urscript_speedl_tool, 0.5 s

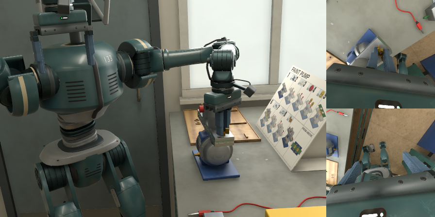R -236 133 783, 0 100 0, -80 0 -60, 110. L 156 379 918, 0 100 0, -79 0 -61, 15. Base. Camera 558, -2 31 95, 100 6 0

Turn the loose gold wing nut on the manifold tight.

speedl(in_tool([0.000, 0.000, 0.000, 0.00, 0.00, 0.00]), a=5) # right
rq_move(0) # right
speedl(in_tool([0.001, 0.000, 0.001, 0.00, 0.00, 0.02]), a=5) # left
rq_move(186) # left
set_base([0.000, 0.000, 0.000])
